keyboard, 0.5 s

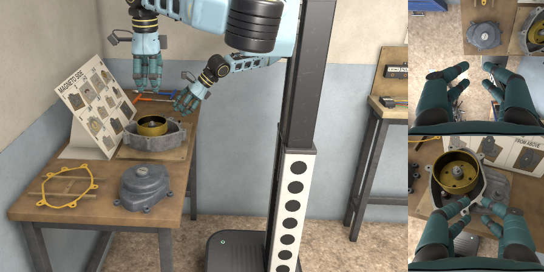R -90 560 1260, -66 74 -10, -20 -5 98, 17, tips 19 -17 131, 19 17 131, -19 16 131, -19 -17 131. L -136 313 855, 0 100 0, 6 0 100, 23, tips 18 20 131, 19 -19 131, -19 -20 131, -19 20 131. Base. Camera 1520, 0 47 88, 100 0 0

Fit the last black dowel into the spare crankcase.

R> a45 f6 w131 i15 q24 l14 x1 L> a1 w1
